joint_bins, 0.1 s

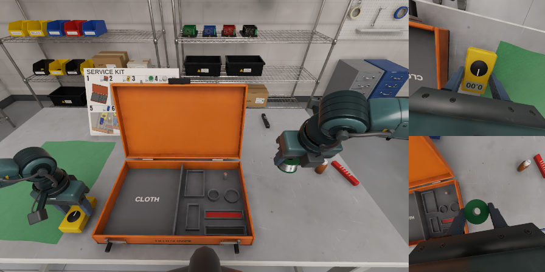R joints 108 58 -111 126 -107 72 -109, 441 -218 206, 38 0 -92, 1 -100 0, 49. L joints 71 74 -95 107 -103 69 -146, 389 371 45, 1 0 -100, 3 100 0, 56. Torso joints 445. Base. Head 0 40. Camera 115 0 563, 77 0 -64, 0 -100 0

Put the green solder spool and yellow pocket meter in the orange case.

128 128 128 128 128 128 128 105 132 126 132 132 131 136 133 120 128 128 128 128 128 128
